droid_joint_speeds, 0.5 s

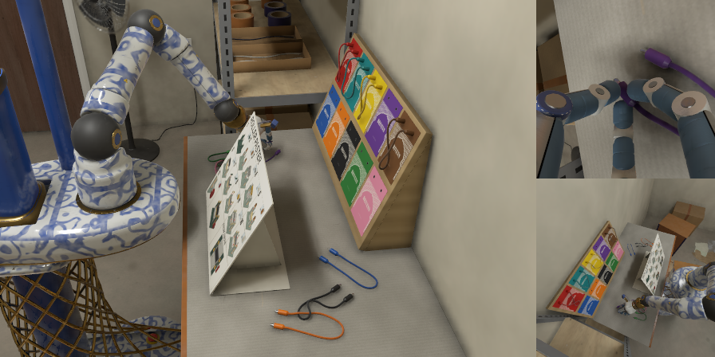R joints -71 57 -35 110 -31 -29 -125, 506 399 39, 52 43 -73, -57 -47 -68, 9, tips 0 -14 147, 11 4 147, -11 4 147. Torso joints 585. Base. Camera 329 -1131 963, 10 81 -57, 99 -12 -1

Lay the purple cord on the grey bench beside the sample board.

[0.00, -0.03, 0.00, 0.01, -0.02, 0.02, 0.01, 1.00, 0.000, 0.000, 0.000, -0.002, 0.000, 0.000, 0.002, 0.000, 0.000, 0.000, 0.000, 0.000, 0.000]
